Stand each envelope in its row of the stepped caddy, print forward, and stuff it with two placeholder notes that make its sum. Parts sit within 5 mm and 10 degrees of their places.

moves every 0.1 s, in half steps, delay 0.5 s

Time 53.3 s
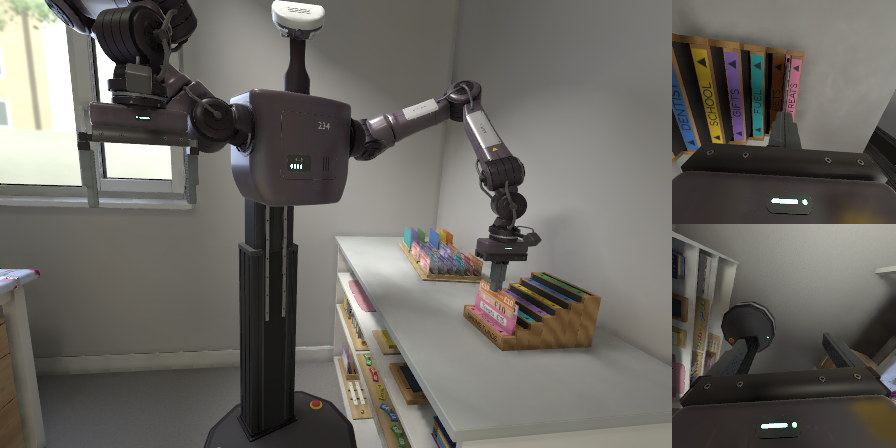C511 R434517367500600500420500441110e379430418 L604575450500600500401500484000e588452502

hold
hold
L501500503
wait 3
L499498502500498500520
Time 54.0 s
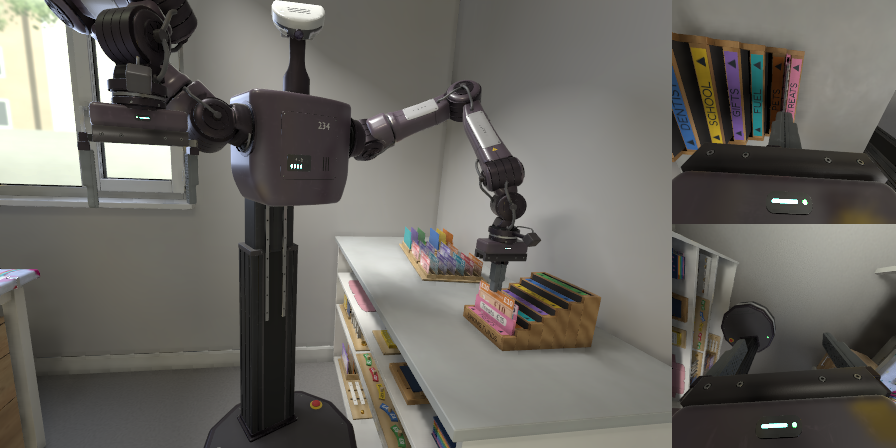C511 R434517367500600500420500441110e379430418 L604575450500600500401500484000e588452502

hold
hold
hold
hold
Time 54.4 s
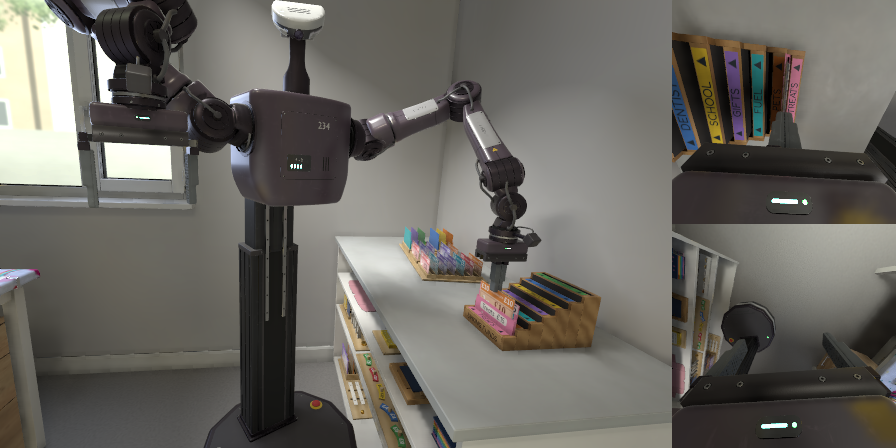C511 R434517367500600500420500441110e379430418 L604575450500600500401500484000e588452502

hold
hold
hold
L499490511
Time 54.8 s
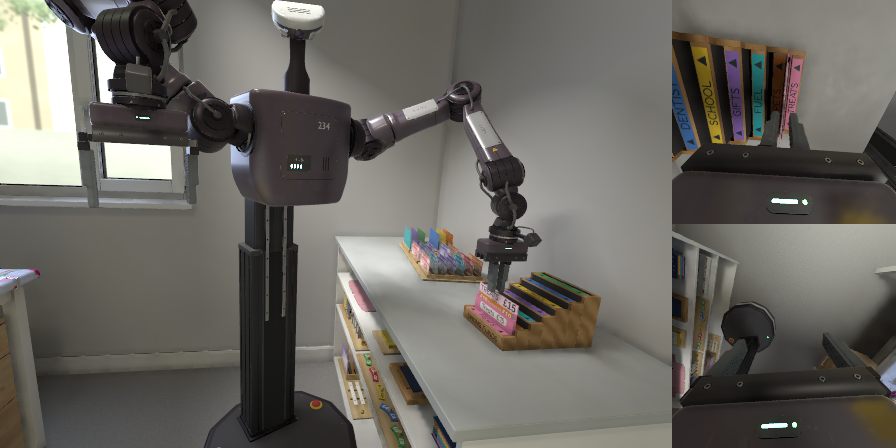C511 R434517367500600500420500441110e379430418 L604575450500600500401500483020e588452502

L502484523
L509482542
L512486553498502499500
L510490549500510500500
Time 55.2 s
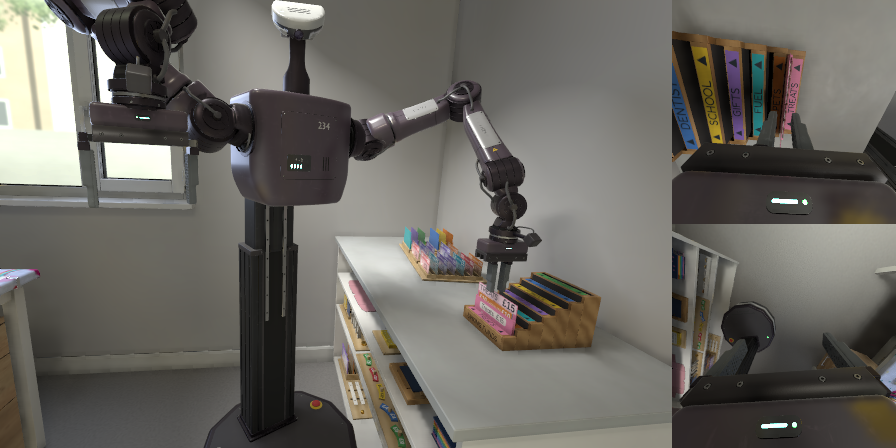C511 R434517367500600500420500441110e379430418 L604575450500600500401500483020e588452502

L509494537500518500500
L508496530500526500500
L506496529500534500500
L507496532500538500500
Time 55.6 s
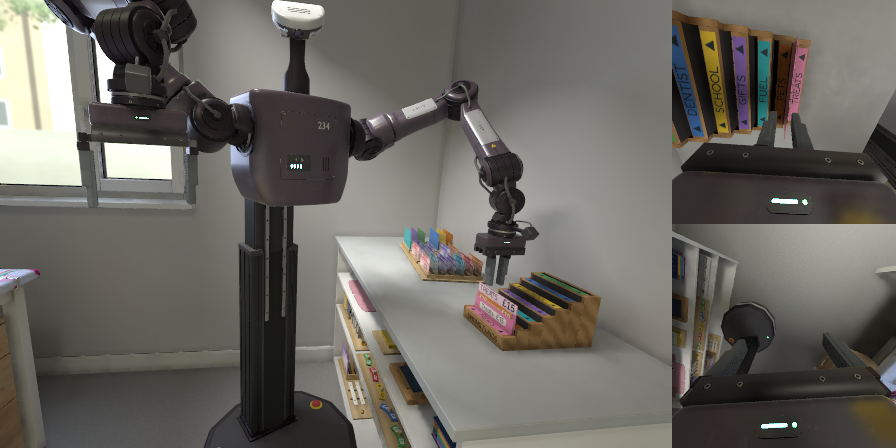C511 R434517367500600500420500441110e379430418 L606572456500600500401500483020e587451507

L508496535500538500500e492486507
L508498539500536500500e490484506
L508496544500536500500
L511496550500538500500
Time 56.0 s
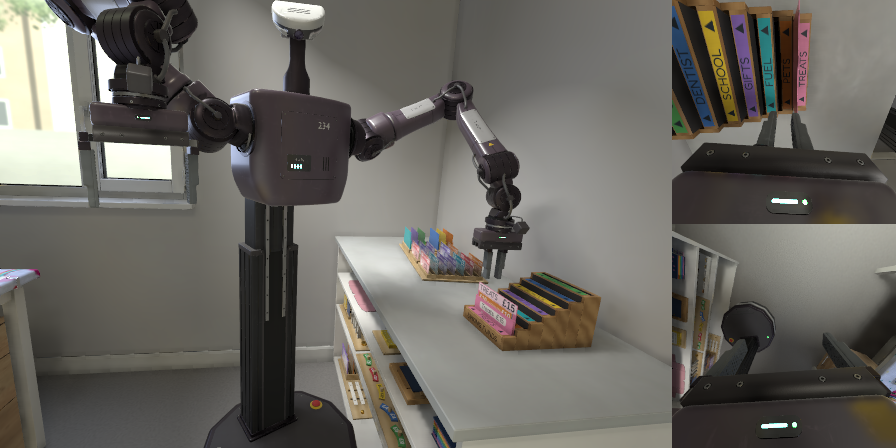C511 R434517367500600500420500441110e379430418 L608571465500600500400500503020e586449516

L513496555501538498500
L513498560501538498500
L513498562500538500500
L513498562500538500500
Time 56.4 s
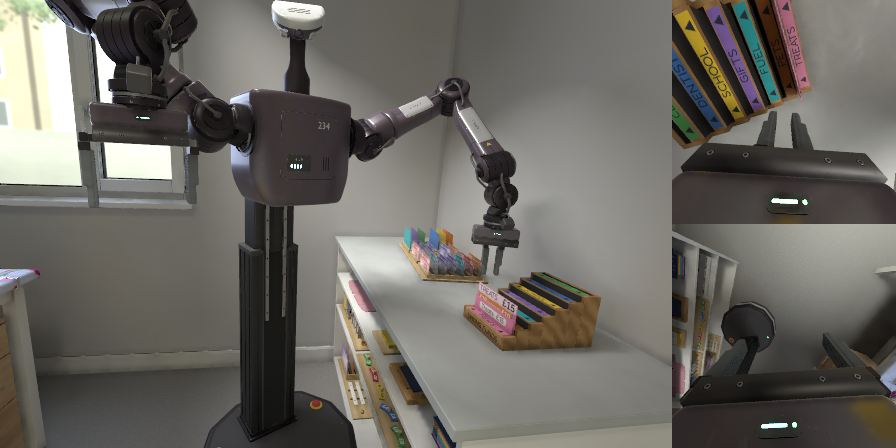C511 R434517367500600500420500441110e379430418 L610571472500600500404500528020e584447518

L514496562500538500500
L514496562500538500500e488482503
L515496561501536498500
L513498560501536498500
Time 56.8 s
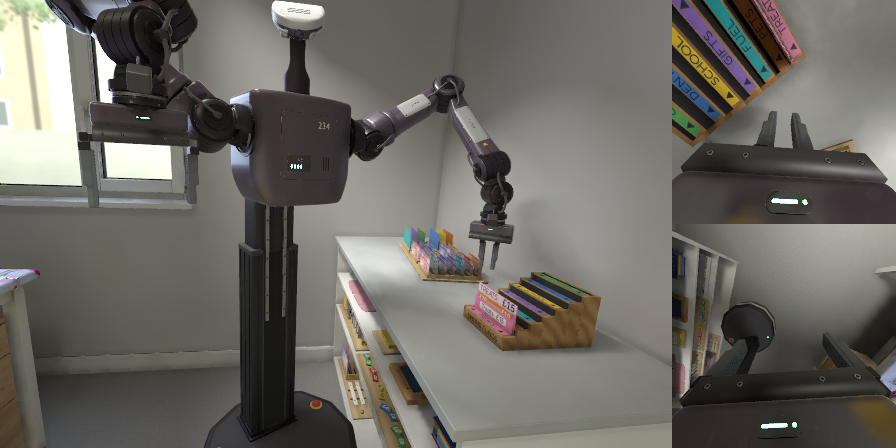C511 R434517367500600500420500441110e379430418 L613570484500600500416500555020e581444523

L513498562500538500500
L513496562500538500500
L514496562500538500500
L514498562500538500500
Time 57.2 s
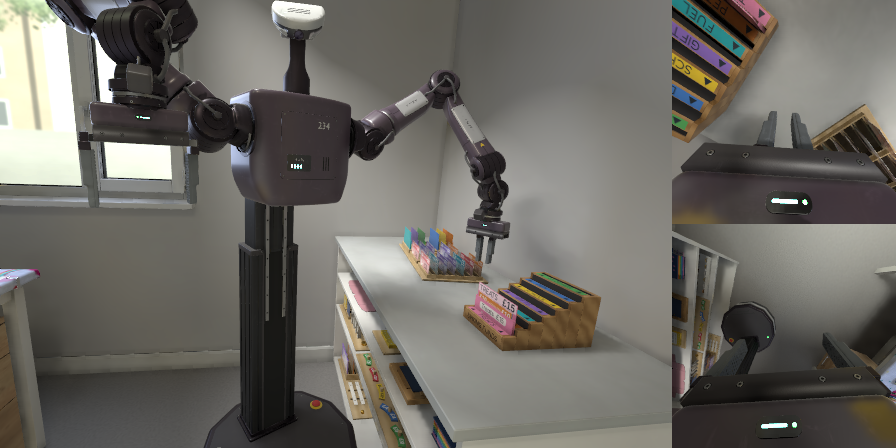C511 R434517367500600500420500441110e379430418 L616570498500600500435500576020e578440526

L513498562500538500500
L515496561501538498500e502498492
L513496560500538500500e503500493
L513498562500536500500e504506497
